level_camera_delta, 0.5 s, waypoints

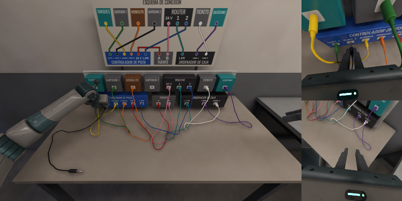R 551 346 365, -33 82 47, 82 1 57, 30. L -302 521 646, 0 82 58, 100 0 0, 13. Base. Head 0 36. Camera 590, 0 59 81, 100 0 0

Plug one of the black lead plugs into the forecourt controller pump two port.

R500500500 L500500515500500500487 B500500500
